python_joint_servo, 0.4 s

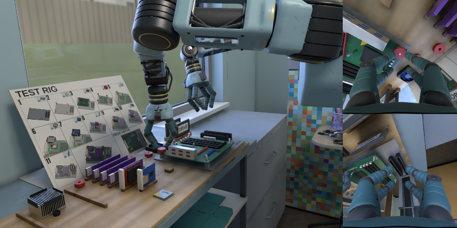R joints 97 30 -106 73 -61 90 -28, 491 -141 133, -35 14 -93, -38 -92 0, 23, tips 19 -20 131, 19 19 131, -19 19 131, -19 -19 131. L joints 102 26 -121 87 -77 62 88, 513 106 60, 2 -6 -100, 84 54 -1, 18, tips 18 18 131, 19 -17 131, -19 -22 130, -19 23 131. Torso joints 676. Base. Camera -5 783 342, 56 -80 -22, -82 -56 -5
right.servo_j([1.697, 0.525, -1.855, 1.278, -1.058, 1.568, -0.488])
right.gripper.move(0.023)
right.move_thumb(0.019, -0.020, 0.131)
right.move_index(0.019, 0.019, 0.131)
right.move_middle(-0.019, 0.019, 0.131)
right.move_ring(-0.019, -0.019, 0.131)
left.servo_j([1.775, 0.453, -2.108, 1.523, -1.336, 1.080, 1.541])
left.gripper.move(0.018)
left.move_thumb(0.018, 0.018, 0.131)
left.move_index(0.019, -0.017, 0.131)
left.move_middle(-0.019, -0.022, 0.130)
left.move_ring(-0.019, 0.023, 0.131)
torso.move(0.676)
base.move(0.000, 0.000, 0.000)

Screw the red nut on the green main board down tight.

right.servo_j([1.697, 0.525, -1.855, 1.277, -1.058, 1.568, -0.488])
right.move_middle(-0.019, 0.019, 0.130)
right.move_ring(-0.019, -0.018, 0.130)
left.servo_j([1.777, 0.454, -2.106, 1.525, -1.333, 1.084, 1.535])
left.gripper.move(0.017)
left.move_thumb(0.018, 0.015, 0.131)
left.move_index(0.019, -0.015, 0.131)
left.move_middle(-0.019, -0.021, 0.131)
left.move_ring(-0.019, 0.020, 0.131)
